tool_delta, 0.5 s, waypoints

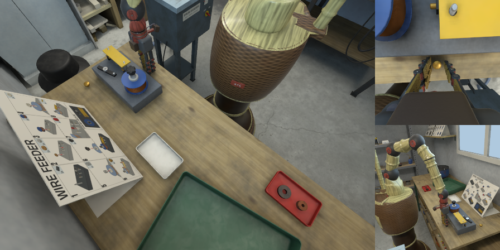R -181 652 626, -1 100 0, -72 0 70, 36. Camera 1438, 2 90 44, 100 -2 0

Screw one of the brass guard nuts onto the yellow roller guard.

R500499500500500500477
